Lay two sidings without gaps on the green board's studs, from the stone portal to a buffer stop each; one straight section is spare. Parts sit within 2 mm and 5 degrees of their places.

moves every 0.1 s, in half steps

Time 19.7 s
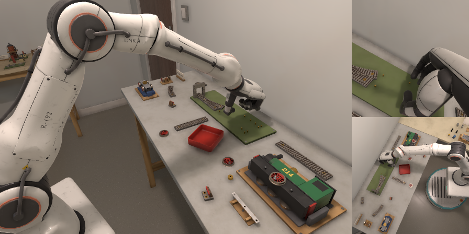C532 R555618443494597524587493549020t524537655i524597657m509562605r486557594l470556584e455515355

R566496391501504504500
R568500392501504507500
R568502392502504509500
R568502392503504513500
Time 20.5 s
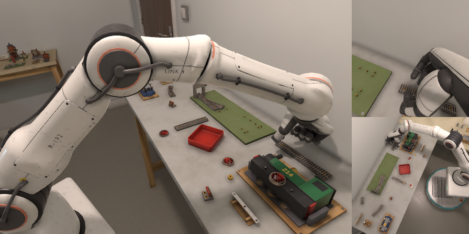C532 R584620396478593531589507544020t524537655i524597657m509562605r486557594l470556584e475527338

R543518430504504510500
R528520454502504506500
R513520475
R504512489
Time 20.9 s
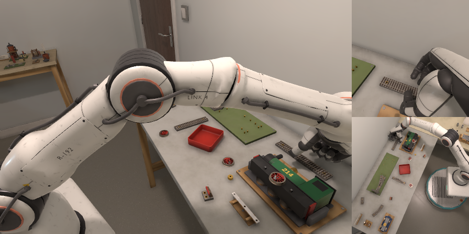C532 R591625385473590534590511542020t524537655i524597657m509562605r486557594l470556584e482535334

hold
hold
hold
R499498501500500500500
R497500500
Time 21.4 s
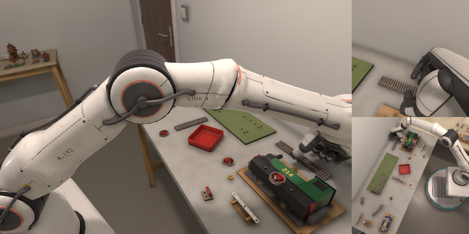C532 R591625385474590534590510542020t524537655i524597657m509562605r486557594l470556584e482535333

R496508501
R493516501
R493520501
R496520501t500503500i500497500
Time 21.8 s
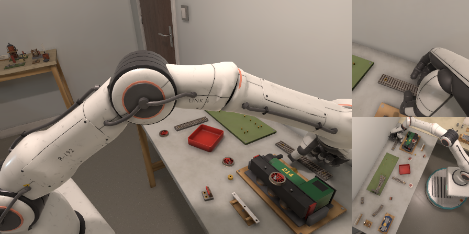C532 R590629385474590534590510542020t524537655i524597657m509562605r486557594l470556584e482536334

R497516500t501505500i501495500
R497510500t500504500i501494500
Rt500503500i501494500
Ri501494500
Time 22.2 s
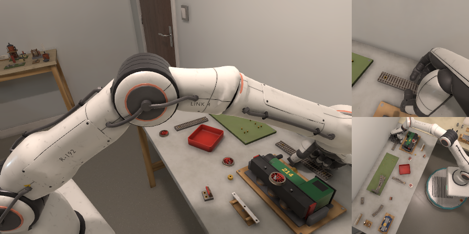C532 R590632385474590534590510542013t524542655i525591657m509562605r486557594l470556584e483537334

Rt500502500i500494500
Rt500502500i500494500
Rt500502498i500497498m500500499
Rt501508496i502492495m500500496r500500496l500501497
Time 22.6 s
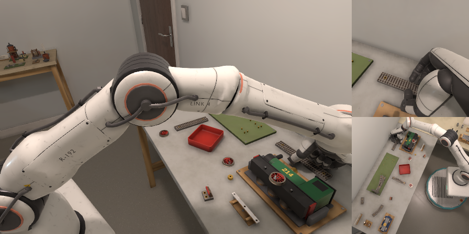C532 R590631385474590534590510542011t524542656i525587658m509562605r486557594l470556584e483537334

Rt501514493i502487492m500499495l501500496
Rt501515494i502487493m500500495r500500496l501501496
Rt502517493i503485493m500500495r500500496l501501496
Rm500500496r500500496
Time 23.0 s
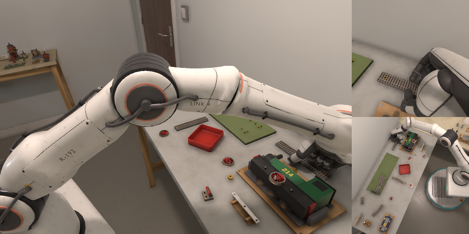C532 R590631385474590534590510542011t524542655i525587657m509562599r486557589l470557579e483537334

Rm500500496r500501496l500501497
R496498501t501517493m500500496r500501496l500501497
Rm500500496r500501496l500501497
Rm500500496r500501496l500501497
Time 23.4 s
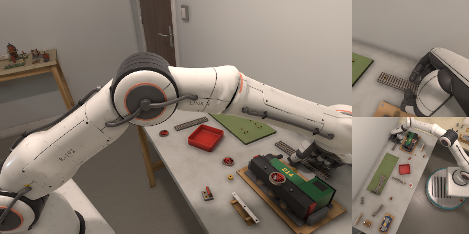C532 R590631385474590534590510542011t525542655i526587657m509562593r486558583l470558575e483536334

hold
Rm500502498r499502498l500501498
R497490503
R494476505m500502498r499502498
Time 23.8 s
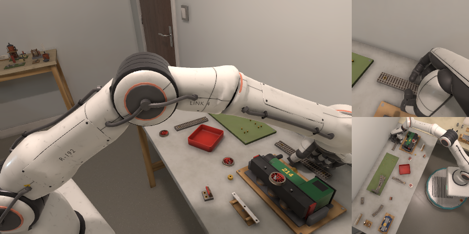C532 R590631385474590534590510542011t524542655i526587657m509563590r486560580l469559573e483536334

R482458522
R460448551
R440450580
R427460596
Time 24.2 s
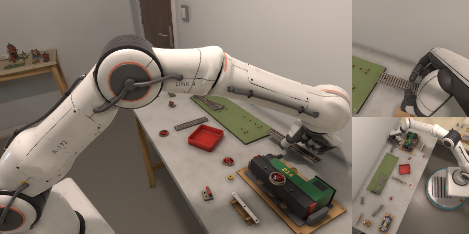C532 R583622396474590534590510542012t524542655i526587657m509564589r485560579l469560572e476528338

R421472604
R418482607499500501500
R418490607
R418494607
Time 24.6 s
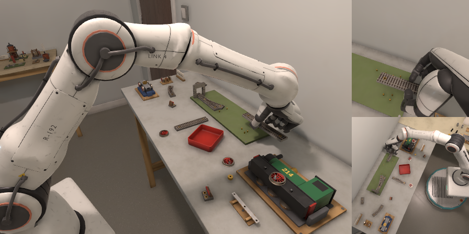C532 R566618419474591533590510542012t524542655i526587657m509564589r485560579l469560572e465519346

R421500601500500500500
R423508597
R434516585
R448522568
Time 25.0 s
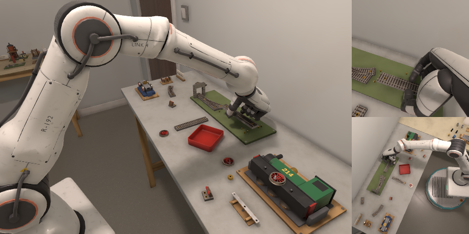C532 R550620440474591533590510542012t524542655i526587657m509564589r485560579l469560572e458516354

R466522543
R480522523
R493514507
R497506500
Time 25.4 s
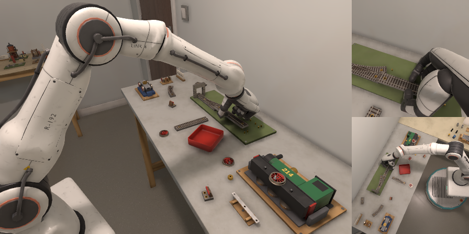C532 R545625447474591533590511542012t524542655i526587657m509564589r485560579l469560572e457517357

hold
hold
R500496497500502500500
hold
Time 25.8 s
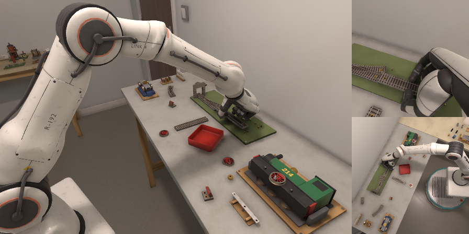C532 R545625446474591534591511541012t524542655i526587657m509564589r485560579l469560572e457517357

R500498497500502500500
R502502496500504500500
R502506496500504500500
R499506496
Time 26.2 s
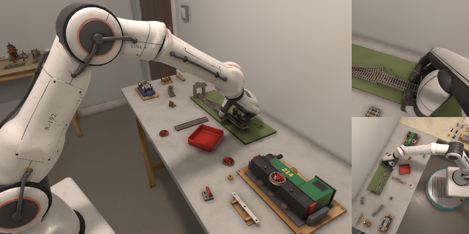C532 R546626446475591534591511539012t524542655i526587657m509564589r485560579l469560572e457517357

R497506497
R499506499
R499506499
R499506499
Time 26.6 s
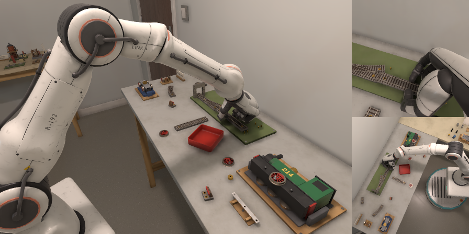C532 R545627446475591534591511539012t524542655i526587657m509564589r485560579l469560572e458518357

R500508497t503517493
R500508497
R500504497
hold
hold
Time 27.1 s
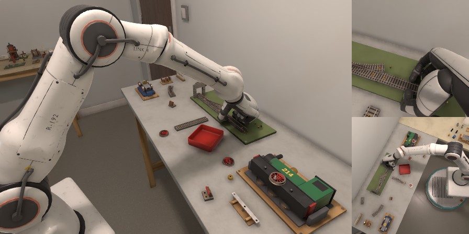C532 R545629446475591534591511539012t524542655i526587657m509564589r485560579l469560572e458518357

Rt501509497i501492497
R499498499t499500500i500499500
Rt500499500i500501500
Rt500498500i500502500
Rt500497500i500503500
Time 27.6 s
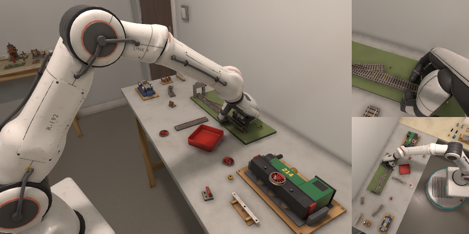C532 R546629446475591534591511539013t524541655i526587658m509564589r485560579l469560572e458518357

Ri500504500m500500501r500500501l500500501
Rt500501499i499503499m500499507r501496504l500499502
R499490499t500499499i499505499m500499508r500497509l501497507
R499476499t500498499i499505499m500500508r500499506l501498505
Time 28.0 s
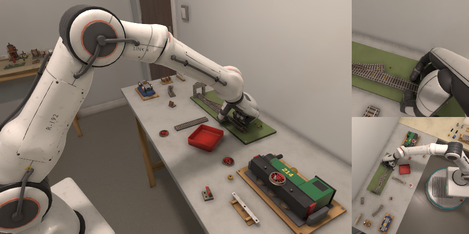C532 R546629446475591534591511539016t524540655i525592657m509563595r486557584l469558575e458518357

R500452500i499504500m500500508r500500504l501498507
R500428500m500499507r500500503l501499506
R499418499m500499506l501498504
R499424499500500500500r500500503l500500502
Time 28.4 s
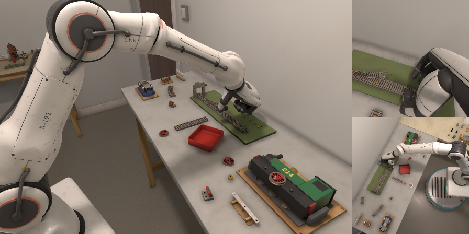C532 R546615446475591534592510539020t524537654i524596657m509562604r486557590l470556583e454514355

R500442500r500500503l500500501
R499464499r500500503
R499484499l501500501
hold
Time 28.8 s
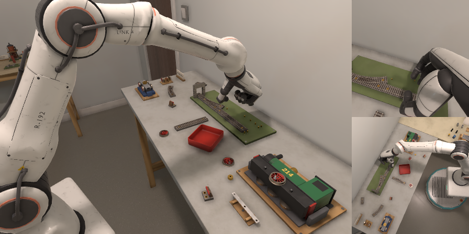C532 R546607446475591534592510539020t524537654i524596657m509562605r486557593l469555584e452512353

Rr500500501
R499498499
hold
B501503500
B504510500
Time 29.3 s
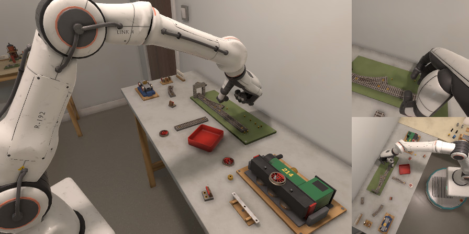C532 R545607446475591534592511539020t524537654i524596657m509562605r486557594l470556585e452512354

B508521500
B512532499
B515542499
B518550499
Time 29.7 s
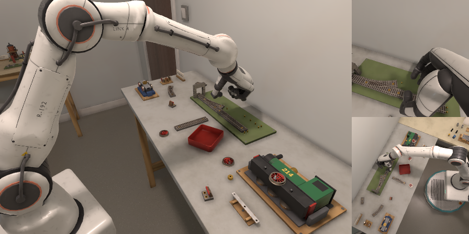C532 R540607458475590535592511539020t524537654i524596657m509562605r486557594l470556585e446512366

B521556499
B522559499
B522561499
B522560499
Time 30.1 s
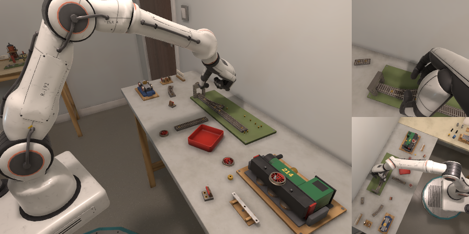C532 R529607483475591534592511538020t524537654i524596657m509562605r486557594l470556585e435512391

B521557499
B519553499
B516546500
B513537500
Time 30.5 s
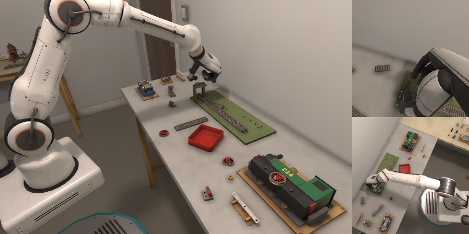C532 R519607505475591534592511538020t524537654i524596657m509562605r486557594l470556585e425512413

B510527500
B506516500
hold
hold
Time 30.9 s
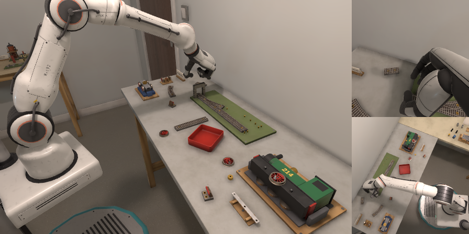C532 R516607513476591534592510538020t524537654i524596657m509562605r486557594l470556585e422512421

R495494494500504500500 B500500500
R486492493499508499500
R476492491497516497500
R470496487495522497500
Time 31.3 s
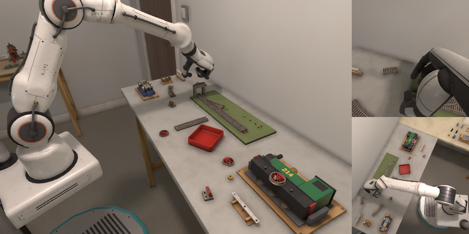C532 R514606512479591535594510532020t524537654i524596657m509562605r486557594l470556585e418510420

R467496484495524497500
R464498484495524497500
R467498484495524497500
R467498484495524497500
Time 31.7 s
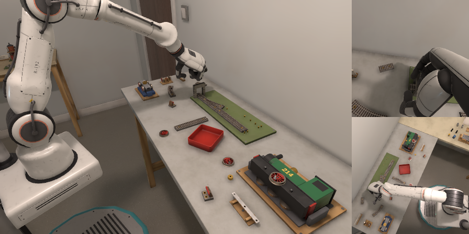C532 R507606508487593536599508514020t524537654i524596657m509562605r486557594l470556585e409505417

R467500484495526497500
R464502484493526498500
R463502482493530498500
R457502479493536498500
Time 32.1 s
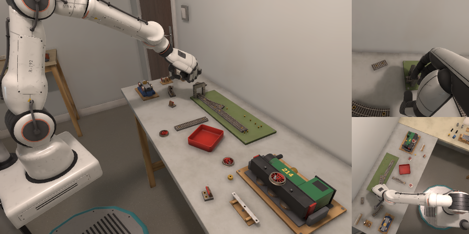C532 R500606505496594535600507493020t524537654i524596657m509562605r486557594l470556585e402502415

R448504474490546498500
R441504472490554498500
R441504472492558499500
R442506474493560504500
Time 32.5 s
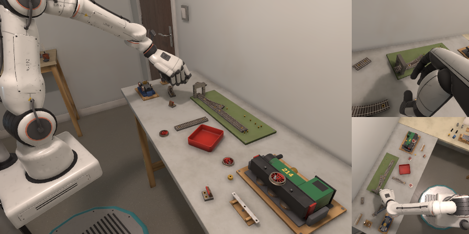C532 R489607499510595529590504456020t524537654i524596657m509562605r486557594l470556585e396501416

R445510477493562507500
R450510480494562508500
R457512485495562510500
R462512491498560513500
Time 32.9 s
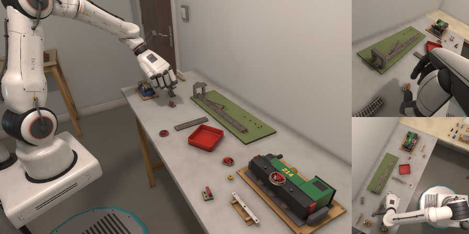C532 R479609495517596521560506420020t524537654i524596657m509562605r486557594l470556585e397504424

R468512494499562514500
R472512498499562514500
R478512506499562514500
R484514512500562516500
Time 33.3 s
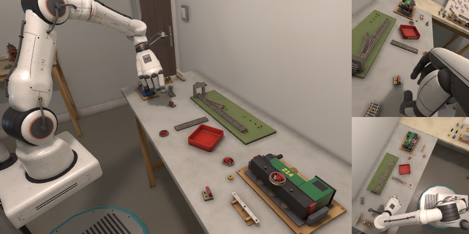C532 R473612494517598513518510402020t524537654i524596657m509562605r486557594l470556585e403510435

R490514516502562517500
R496514520503560519500
R500514527503560519500
R504514531502560517500
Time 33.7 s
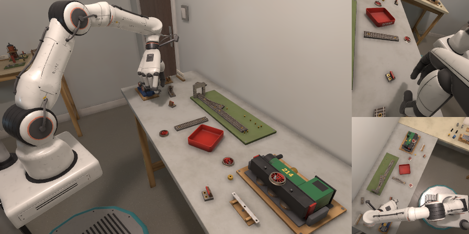C532 R472614499510599508471511405020t524537654i524596657m509562605r486557594l470556585e414522445

R508514536503560516500
R512516540506560516500
R516516545506560516500
R518516551506560516500
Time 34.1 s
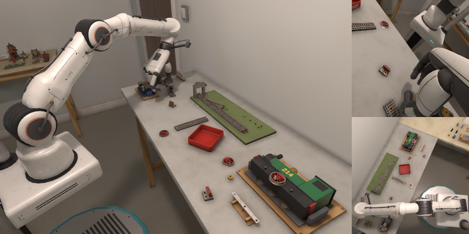C532 R474618508502600507432506427020t524537654i524596657m509562605r486557594l470556585e427538452

R519516555508560515500
R521518557511560512500
R522518558511558509500
R521516554511554506500
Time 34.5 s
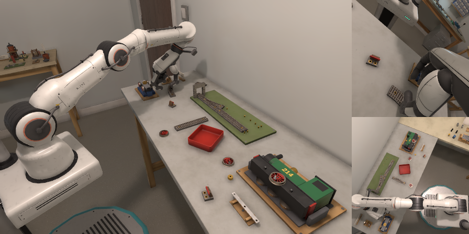C532 R477622520497599511407501464020t524537654i524596657m509562605r486557594l470556585e438558455

R516514545510542505500
R513510536511532504500
R510510523510520502500
R506506510507510499500
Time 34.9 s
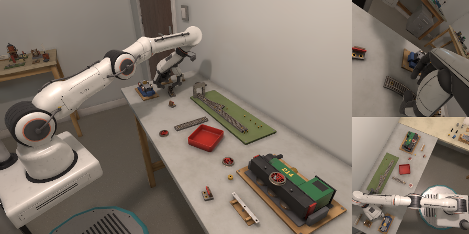C532 R480625528498599515401499489020t524537654i524596657m509562605r486557594l470556585e441564454

R504502504
hold
hold
hold
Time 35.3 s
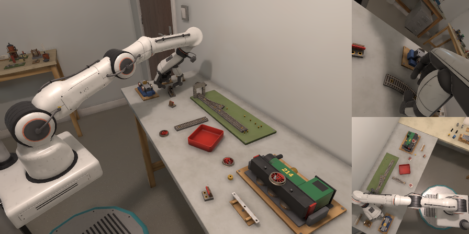C532 R480626529499599517401500490020t524537654i524596657m509562605r486557594l470556585e441564454

hold
hold
R499500496
hold
hold
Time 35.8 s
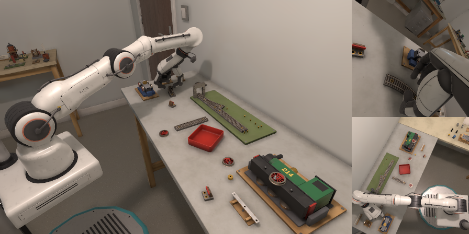C532 R481626529499599517401500490020t524537654i524596657m509562605r486557594l470556585e441563453

R499498496
hold
hold
R500506500
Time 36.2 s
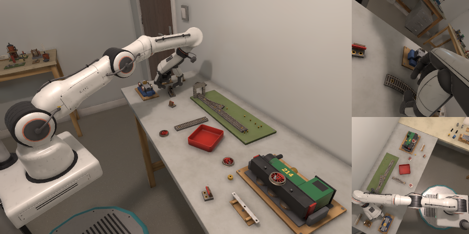C532 R481626528499599517401500490020t524537654i524596657m509562605r486557594l470556585e441562453

R501516501501502501500
R501522501
R501520499t500503501i500497500
R499514499t500505501i500495500
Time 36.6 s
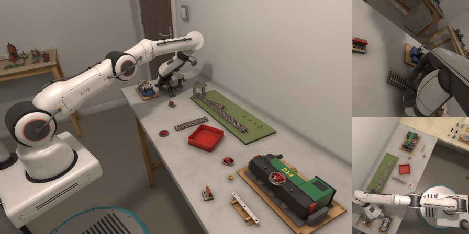C532 R481631529498598517400500491018t524539655i524595657m509562605r486557594l470556585e441566454

R499510499t500504500i501495500
Rt500503500i501495500
R500500497i501495500
Rt500502500i500495500
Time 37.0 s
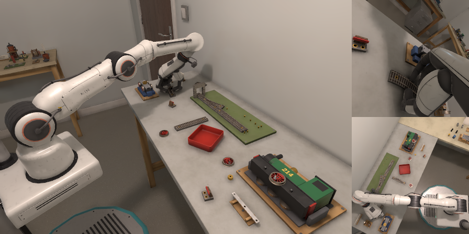C532 R481632529498598517400500491011t524543655i525589657m509562605r486557594l470556585e441566454

Rt500498500i500499500
Rt500502498i500496498m500500499r500500498l500500499
Rm500500497r500500497l500500497
Rt501505498i501495498m500500496r500501496
Rm500500496l500501497
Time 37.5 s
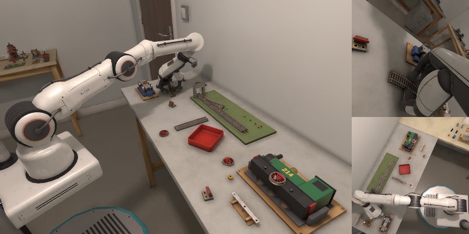C532 R481632529498598517400500491011t524542654i525587656m509562602r486557591l470556582e441566454

Rm500500497r500501497
Rt501506498i501495498m500500497l501501498
Rt501507498i501494498r500500498l501500498
hold
Rt501508497i501493497m500500498r499501498l500500498
Rt501509497i501492497m500500498r499501498l500501498
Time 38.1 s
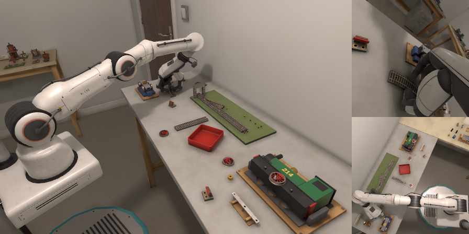C532 R481632529498598517400500491011t525542655i525587657m509562597r486559586l469557578e441566454

hold
Rt501510497i502490496m500500498r500501498l501501499
hold
R497498497t501512496i502489495m500501498r500501498l500500498
R499488493499496499500
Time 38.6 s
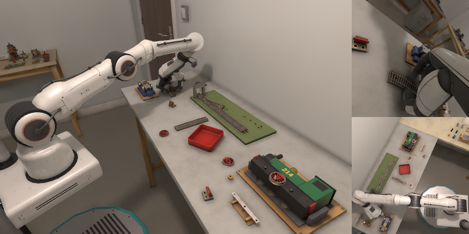C532 R481632529498598517400500491011t525542655i526587657m509562595r486559584l469558577e441565454

R501474486500490497500t501513495i501488494m500501498r500500498
R502466466502476496500
R503466444502460493500t501514494i502487494m500500498r500501498l501501499
R506470428502448490500
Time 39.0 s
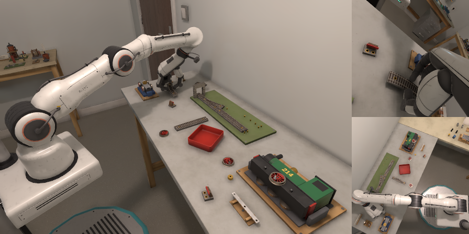C532 R482626523499598519404504473011t525542655i525587657m509563593r486560583l469558575e440558452

R505476421504440489500t501515493i502486493m500500498r500501498l501501498
R502482421504438489500
R503484425503440492500t502517493i503485493m500500498l500500499
R506486428502440493500
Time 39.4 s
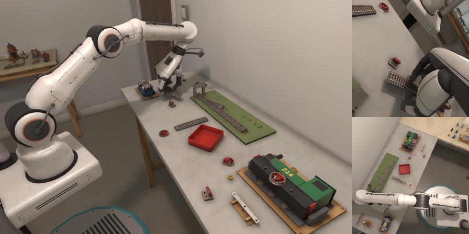C532 R484622507498597523426514435011t525542655i525587657m509563591r486560581l469559573e434539446

R507488430505438493500m500501499r499501498
R508490434505438493500
R509490438503440495500
R513492443503440497500
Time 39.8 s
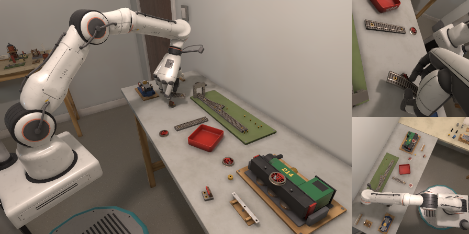C532 R485620493491596526463521410011t525543655i525587657m509564590r485561580l469559573e427526439

R517492447503438497500
R521494452501438499500
R523494456501438499500
R529494461501438499500
